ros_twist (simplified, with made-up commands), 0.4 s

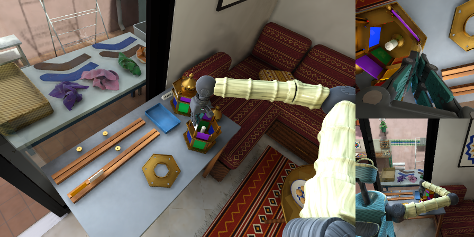R 625 -450 201, 0 0 -100, 39 92 0, 2. Base. Camera 278 83 948, 42 -48 -77, -63 -76 13

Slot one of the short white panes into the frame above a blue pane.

twist: {linear: {x: 0.001, y: -0.001, z: -0.023}, angular: {x: 0.00, y: 0.00, z: 0.00}}
gripper: {position: 0.000}
cmd_vel: {linear: {x: 0.000, y: 0.000}, angular: {z: 0.000}}
